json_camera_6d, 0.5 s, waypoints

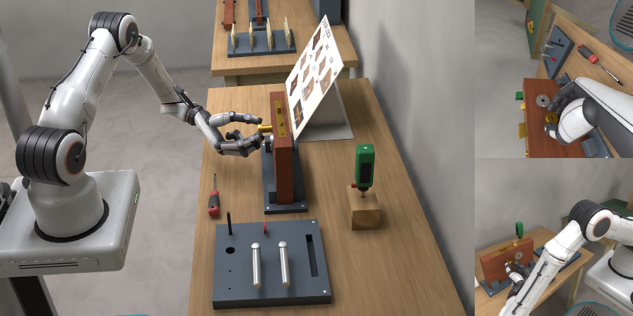R 54 -84 1625, 97 -13 -20, 6 95 -32, 26, tips 21 43 176, 34 90 178, 8 91 178, -14 61 80, -31 59 72. Base. Camera 1021, -8 -82 -57
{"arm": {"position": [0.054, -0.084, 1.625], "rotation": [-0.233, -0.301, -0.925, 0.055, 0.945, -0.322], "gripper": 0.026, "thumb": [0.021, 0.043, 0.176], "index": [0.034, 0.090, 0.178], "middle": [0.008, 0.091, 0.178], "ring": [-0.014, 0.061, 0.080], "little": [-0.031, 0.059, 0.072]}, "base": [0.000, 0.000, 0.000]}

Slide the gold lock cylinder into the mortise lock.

{"arm": {"position": [0.064, -0.084, 1.625], "rotation": [-0.233, -0.301, -0.925, 0.056, 0.945, -0.322], "gripper": 0.011, "thumb": [0.023, 0.058, 0.172], "index": [0.033, 0.083, 0.176], "middle": [0.008, 0.082, 0.175], "ring": [-0.014, 0.061, 0.080], "little": [-0.031, 0.059, 0.072]}, "base": [0.000, 0.000, 0.000]}
